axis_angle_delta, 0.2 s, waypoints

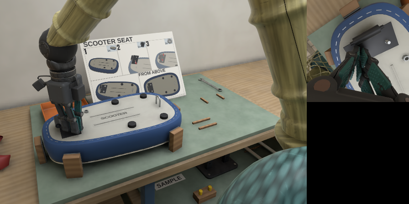R 664 -79 134, 0 1 -100, 36 -93 -1, 6. Camera 113 211 521, 57 -67 -47, -76 -65 0

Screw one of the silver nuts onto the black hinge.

position: 0.0 0.1 0.2; rotation: 0.00 0.00 1.00 4.5; gripper: 1.6
